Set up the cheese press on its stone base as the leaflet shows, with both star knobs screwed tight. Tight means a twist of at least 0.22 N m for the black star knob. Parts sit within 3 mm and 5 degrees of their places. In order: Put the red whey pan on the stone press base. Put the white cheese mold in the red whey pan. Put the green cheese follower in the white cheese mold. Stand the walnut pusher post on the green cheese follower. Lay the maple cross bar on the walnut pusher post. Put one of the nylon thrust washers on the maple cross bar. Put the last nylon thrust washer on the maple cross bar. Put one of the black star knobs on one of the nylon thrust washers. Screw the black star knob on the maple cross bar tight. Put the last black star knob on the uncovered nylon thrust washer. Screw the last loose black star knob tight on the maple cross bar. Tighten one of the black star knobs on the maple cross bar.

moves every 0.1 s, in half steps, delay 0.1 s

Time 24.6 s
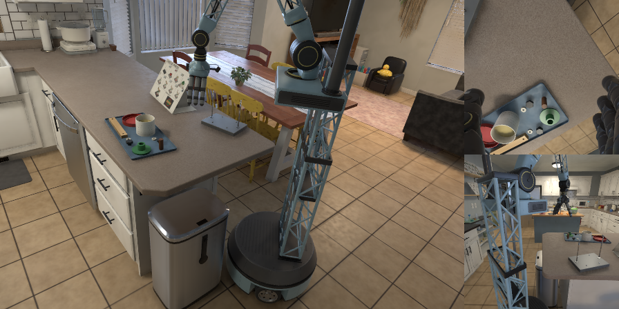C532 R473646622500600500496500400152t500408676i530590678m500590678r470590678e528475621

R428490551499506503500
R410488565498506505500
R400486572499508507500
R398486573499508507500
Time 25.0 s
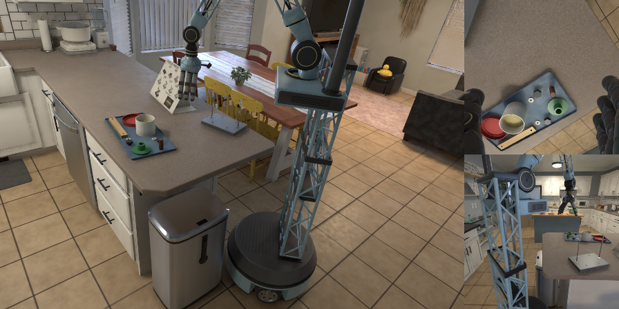C532 R458644632498600500493500400152t500408676i530590678m500590678r470590678e524478628

R397486571
R396486573e458538530
R396486573501502502500
R397486571
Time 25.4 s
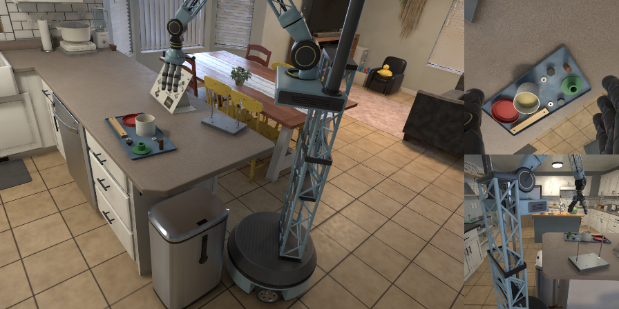C532 R435640648496600499490498401152t500408676i530590678m500590678r470590678e515486636

R397484571
R396486573
R396486573
R397486571
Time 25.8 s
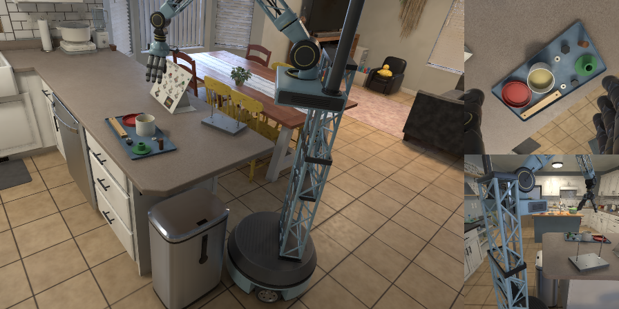C532 R416637662496600499489498401152t500408676i530590678m500590678r470590678e505497644

R402486567
R406488565
R414490559
R426492550
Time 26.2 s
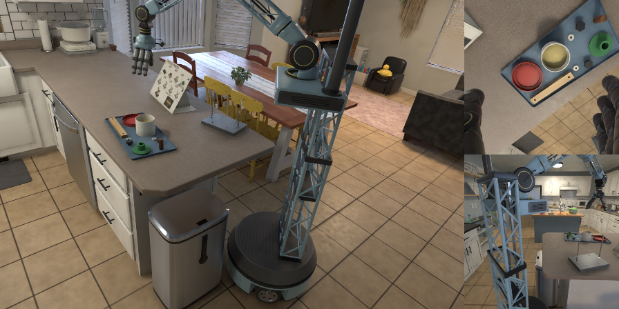C532 R391634679496600499489498401152t500408676i530590678m500590678r470590678e494515652

R434492545
R441494542
R450500536
R454504530
